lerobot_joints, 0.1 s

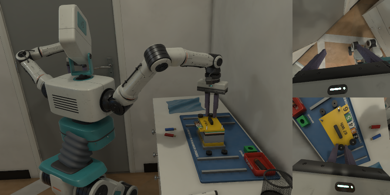R joints 11 138 -34 92 -42 76 159, 288 -589 113, 0 0 -100, 5 100 0, 24. L joints -12 117 39 114 -55 100 -141, 334 338 157, 0 0 -100, 0 -100 0, 128. Torso joints 203. Base. Camera -716 -867 610, 79 50 -37, 52 -85 -6
{"right_j1.pos": 10.7, "right_j2.pos": 138.3, "right_j3.pos": -34.5, "right_j4.pos": 92.3, "right_j5.pos": -41.8, "right_j6.pos": 75.6, "right_j7.pos": 158.8, "right_grip.pos": 19, "left_j1.pos": -11.9, "left_j2.pos": 117.1, "left_j3.pos": 38.9, "left_j4.pos": 114.1, "left_j5.pos": -55.1, "left_j6.pos": 99.8, "left_j7.pos": -140.5, "left_grip.pos": 100, "t1.pos": 203.5, "forward.pos": 0.0, "left.pos": 0.0, "turn_left.pos": 0.0}

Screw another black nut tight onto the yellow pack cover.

{"right_j1.pos": 10.1, "right_j2.pos": 139.0, "right_j3.pos": -34.9, "right_j4.pos": 92.2, "right_j5.pos": -40.8, "right_j6.pos": 75.1, "right_j7.pos": 161.8, "right_grip.pos": 14, "left_j1.pos": -11.9, "left_j2.pos": 117.1, "left_j3.pos": 38.9, "left_j4.pos": 114.1, "left_j5.pos": -55.0, "left_j6.pos": 99.8, "left_j7.pos": -140.5, "left_grip.pos": 100, "t1.pos": 203.4, "forward.pos": -0.2, "left.pos": 0.0, "turn_left.pos": 0.0}
